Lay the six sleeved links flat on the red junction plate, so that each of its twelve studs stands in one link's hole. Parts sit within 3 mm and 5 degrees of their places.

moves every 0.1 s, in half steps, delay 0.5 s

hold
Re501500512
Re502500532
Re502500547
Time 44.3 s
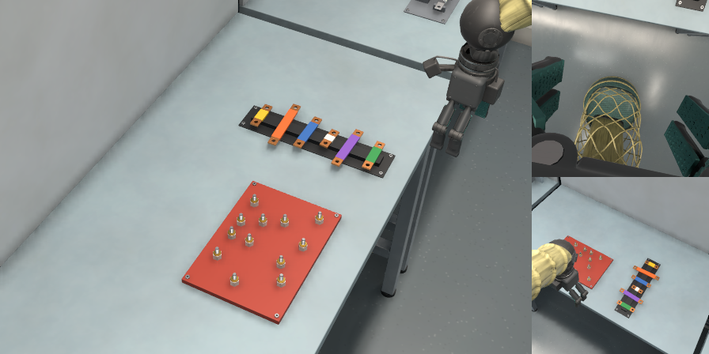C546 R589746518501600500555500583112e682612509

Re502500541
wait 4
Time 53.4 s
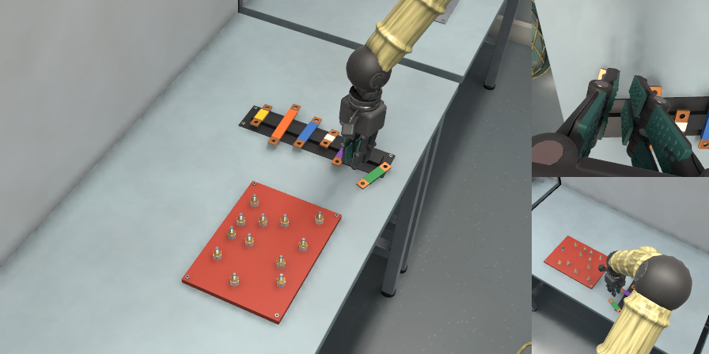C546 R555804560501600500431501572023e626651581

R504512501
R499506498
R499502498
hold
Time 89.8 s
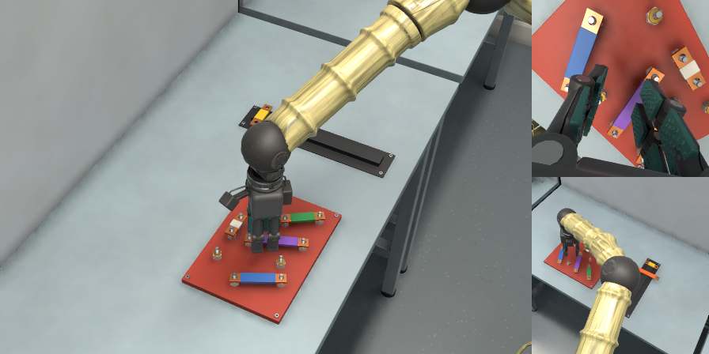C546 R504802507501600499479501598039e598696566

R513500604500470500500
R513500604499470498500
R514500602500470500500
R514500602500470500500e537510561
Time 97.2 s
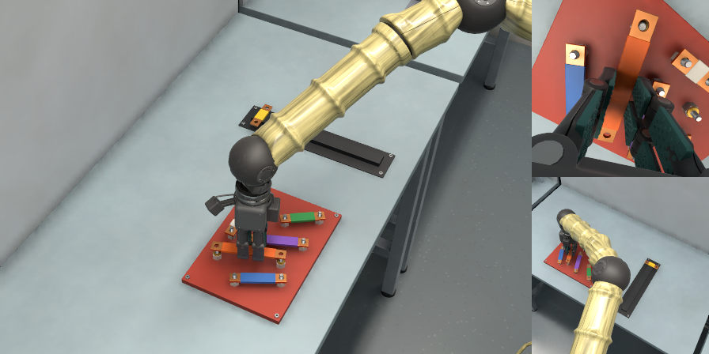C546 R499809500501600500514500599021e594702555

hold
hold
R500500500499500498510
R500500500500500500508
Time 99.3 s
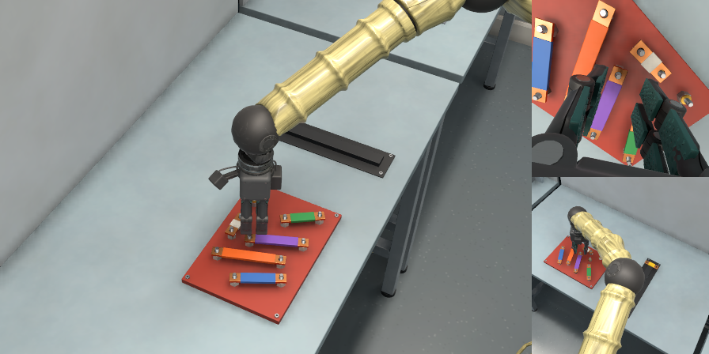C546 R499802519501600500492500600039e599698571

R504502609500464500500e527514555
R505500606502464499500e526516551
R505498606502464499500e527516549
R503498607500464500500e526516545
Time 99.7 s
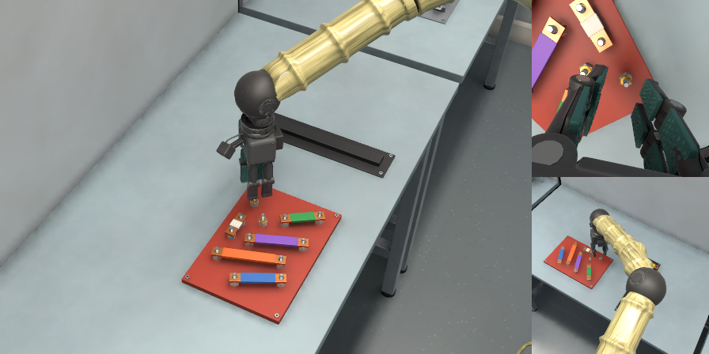C546 R500802542501600499465501594039e605700586

R503500607500464500500e525518541
R503506607500464500500e522522536
R503508605501466502500e517524533
R503518592502468501500e513528526
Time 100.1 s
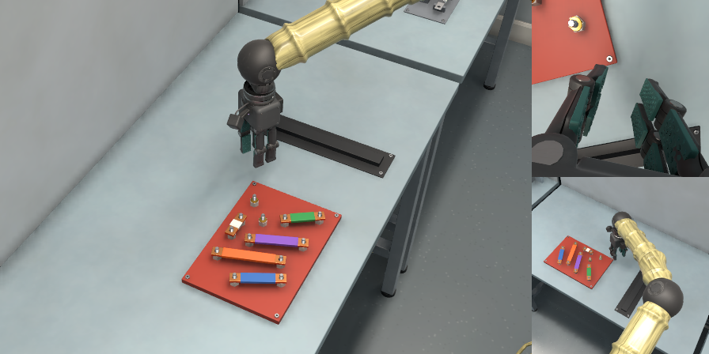C546 R501802566501600500440501580039e611704597

R505526581502472499500e511534520
R502528555500480500500
R500528533501488502500
R500520515
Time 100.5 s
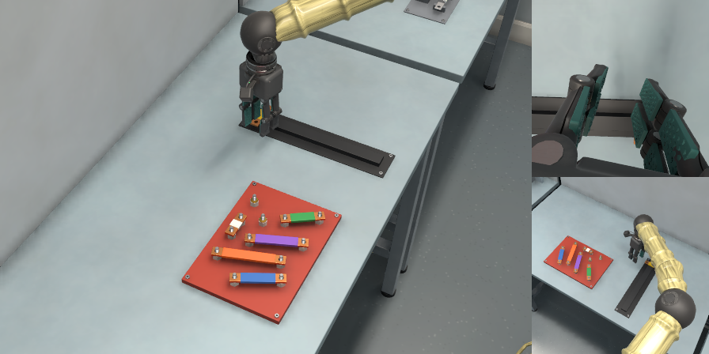C546 R502803590501600499421501561039e616709605

R501512504
R500506500
hold
hold
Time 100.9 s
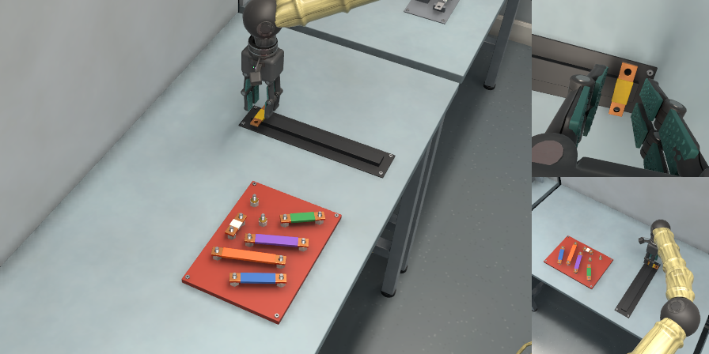C546 R502808605501600499411501545039e617715608

hold
hold
R501506498
R501514498499500498500
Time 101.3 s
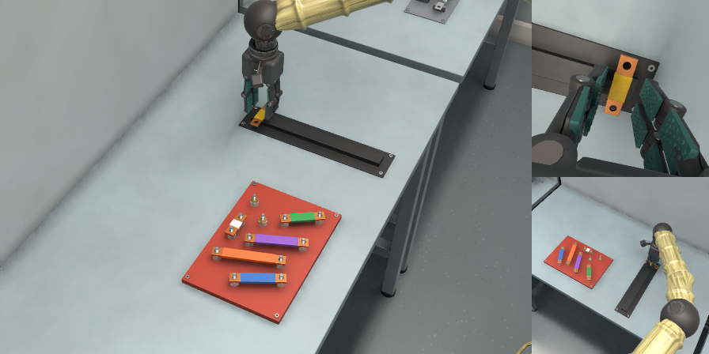C546 R502811606500600500410500544039e617716608

R502518499
R500514500
R500508500
R500506500
hold
R499500498
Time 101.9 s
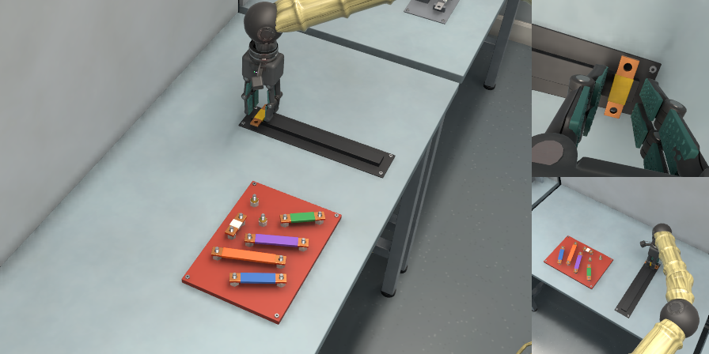C546 R503813606501600500410501544039e617718608

R499498498500500500473
hold
hold
hold
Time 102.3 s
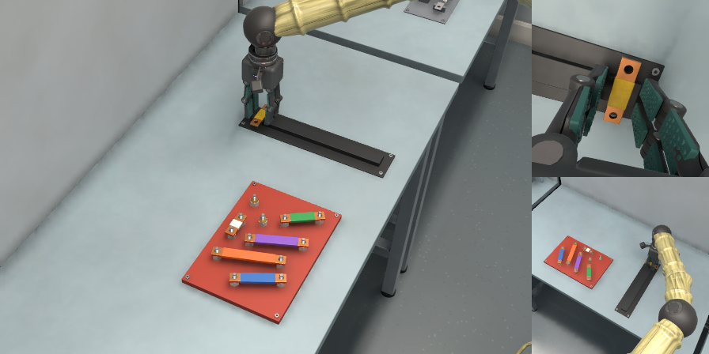C546 R503815606501600500410501545039e616719608

hold
hold
R500480500
R501462498
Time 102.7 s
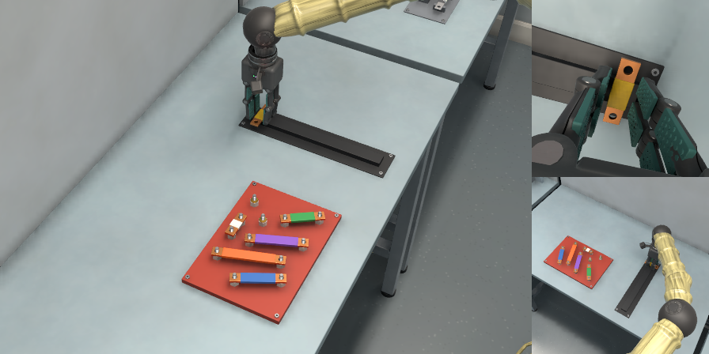C546 R503815606501600500410501545021e616719608

R501450489500496500500
R500456477500492500500e502476501
R499466455500486500500e499476496
R499478434500482500500e496482493
R499488416500476500500
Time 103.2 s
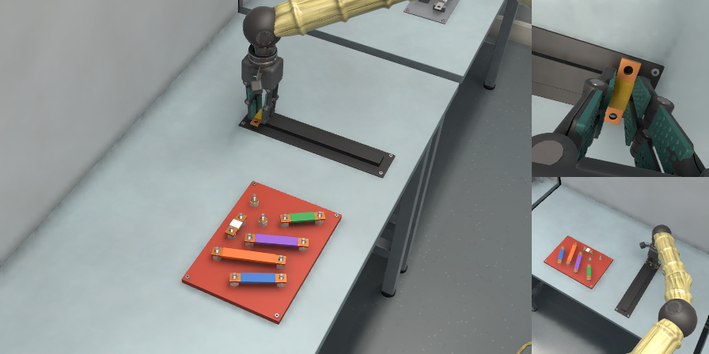C546 R502812606501600500410501544021e617716608

R500494405500472500500
R499498401500470500500
R499500401499470498500e480498472
R499500403499470498500e480500470
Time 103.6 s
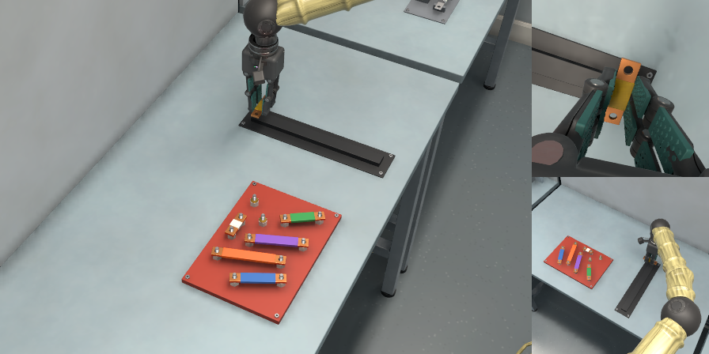C546 R502804599501600500407501537021e617710607

R499500403500472500500e479496468
R497498403500472500500e481494466
R498500399498470501500e476500463
R499502401500470500500e477500460
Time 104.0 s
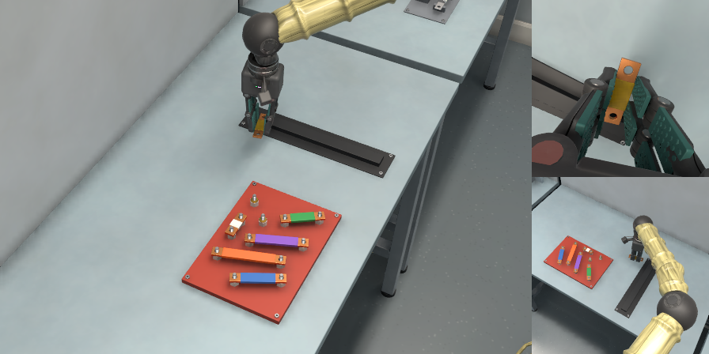C546 R502803579501600501401501517021e613708602

R500504405500472500500e477504460
R500504413498474501500e480504464
R500508428498478501500e481506466
R498510447500484500500e484508471
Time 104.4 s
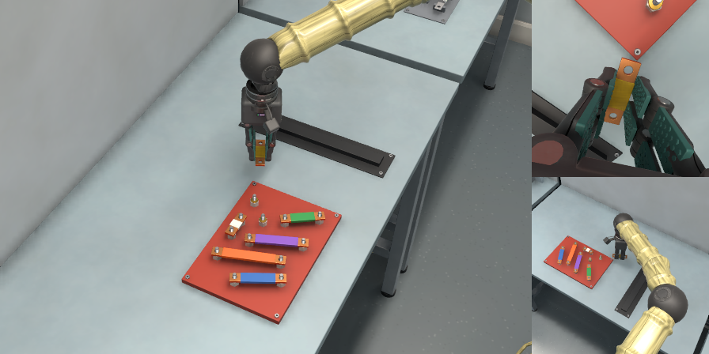C546 R502803557501600501400501495021e608707594

R498510469500492500500e492508484
R500510485500496500500e497510495
R501508498e500506500
R501504502
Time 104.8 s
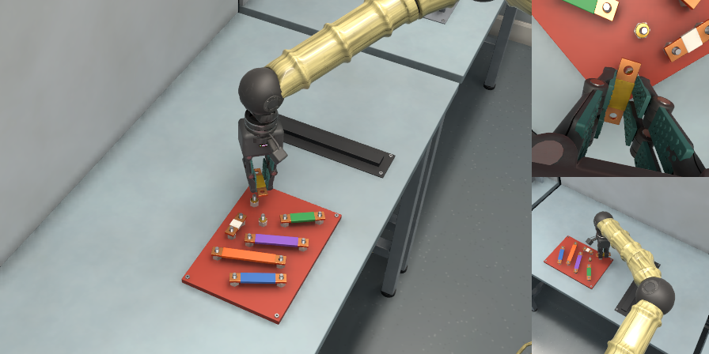C546 R502804537501600501403501474021e604708586

hold
hold
R500502500
R499504498498500501500
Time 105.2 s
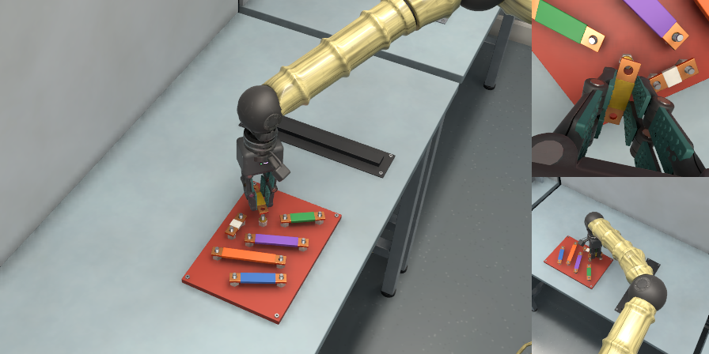C546 R502806531501600501405501468021e602710583

R501506498
R502508499
R500510500
R500512500
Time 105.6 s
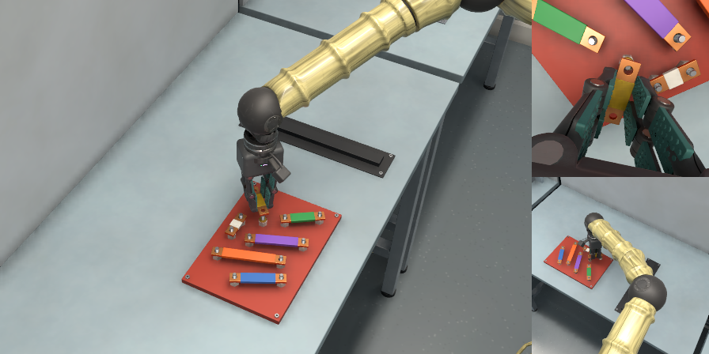C546 R501807531501600501405501468021e602710583

R500514500
R502516499
R500512500
R500508500
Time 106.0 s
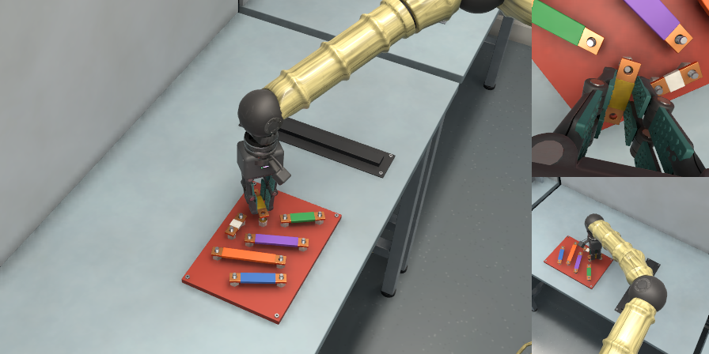C546 R501809531501600500405501468021e602711583

hold
hold
hold
R500502500500500500510
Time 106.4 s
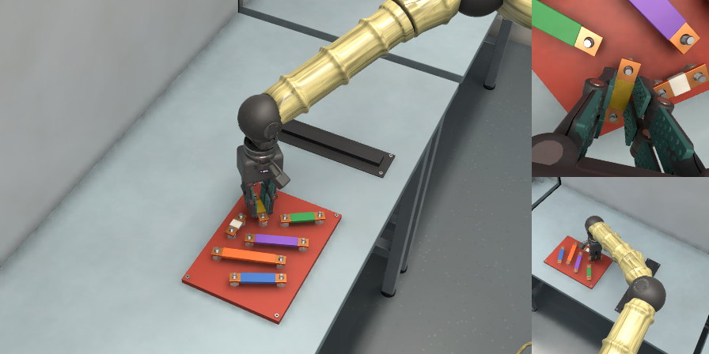C546 R502812531501600500405501468021e602713583

R500502500500500500508
hold
hold
hold
hold
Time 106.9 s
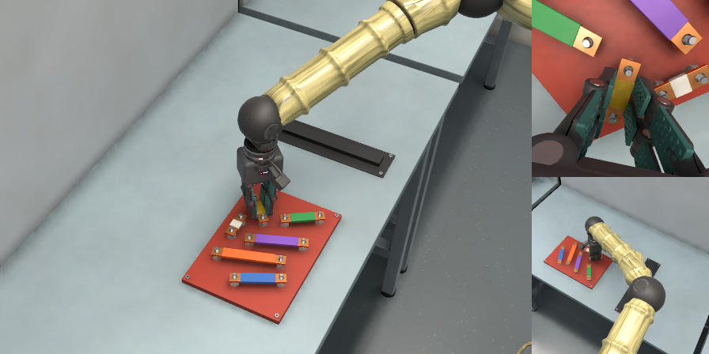C546 R502812531501600500405501468021e602713583

hold
hold
hold
R501478498
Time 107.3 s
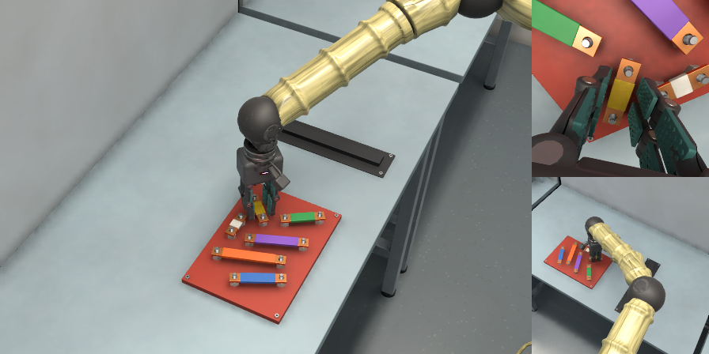C546 R502813531501600500405501468029e602713583

R501456498e506478507
R508440498e509468512
R517434495500500500531e512456513
R529422490e520442520
R543416483e525436524
R549418483e527438526
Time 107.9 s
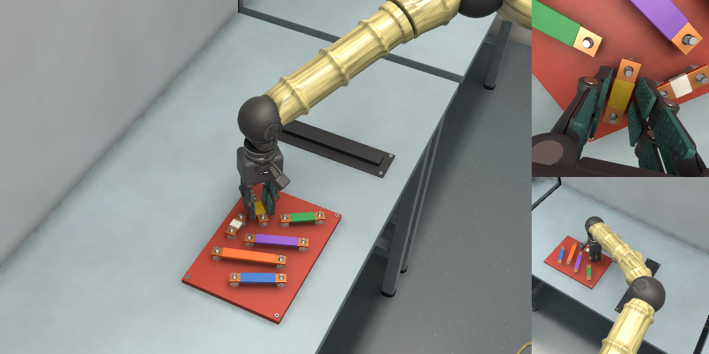C546 R501810531501600500405501468029e602710584

R547430483e526446522
R534452489e518464514
R521472492
R509488496
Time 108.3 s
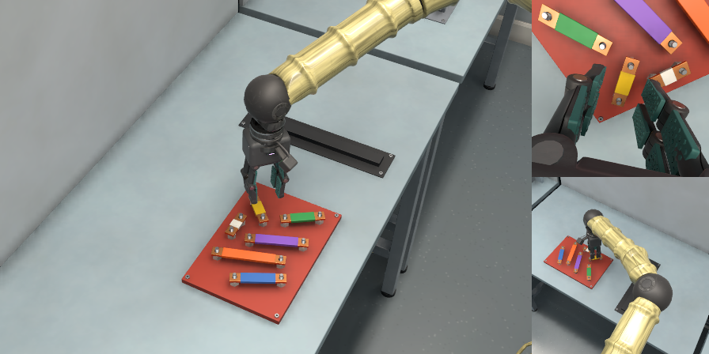C546 R506794529500600500405500468060e607698588

hold
hold
hold
hold
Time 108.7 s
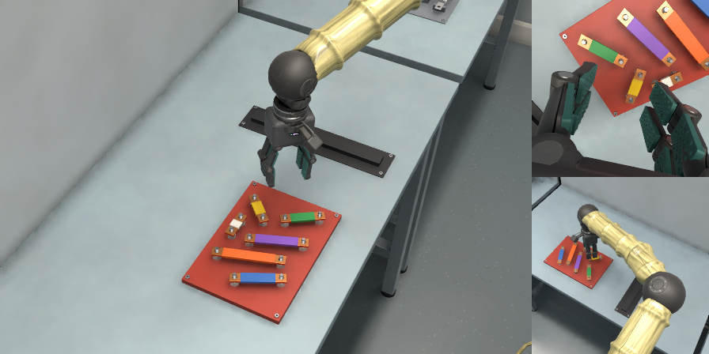C546 R515781527500600500405500468060e611689592

hold
hold
hold
hold
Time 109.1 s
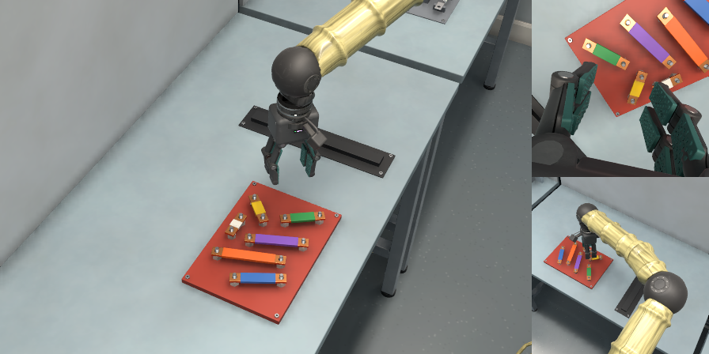C546 R516780526500600500405500468060e611689592

hold
hold
hold
hold
